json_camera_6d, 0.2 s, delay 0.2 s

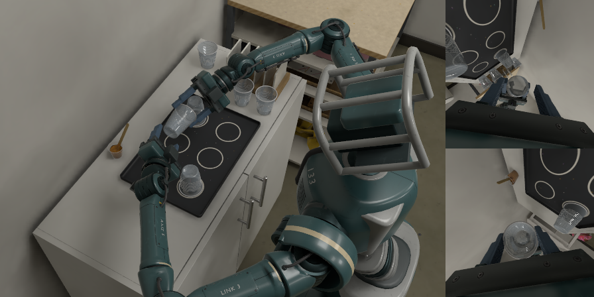R -106 -95 1353, -76 65 -10, 55 71 45, 61. L -148 -25 1294, 7 -56 82, -54 -71 -44, 62. Base. Camera 2002, 3 -60 -80
{"right": {"position": [-0.106, -0.095, 1.353], "rotation": [-0.359, -0.285, 0.889, 0.549, 0.706, 0.448], "gripper": 0.061}, "left": {"position": [-0.148, -0.025, 1.294], "rotation": [-0.837, 0.416, 0.356, -0.543, -0.713, -0.443], "gripper": 0.062}, "base": [0.000, 0.000, 0.000]}

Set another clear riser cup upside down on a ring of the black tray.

{"right": {"position": [-0.106, -0.095, 1.353], "rotation": [-0.359, -0.286, 0.889, 0.549, 0.705, 0.448], "gripper": 0.060}, "left": {"position": [-0.129, -0.050, 1.313], "rotation": [-0.837, 0.415, 0.356, -0.542, -0.714, -0.443], "gripper": 0.056}, "base": [0.000, 0.000, 0.000]}
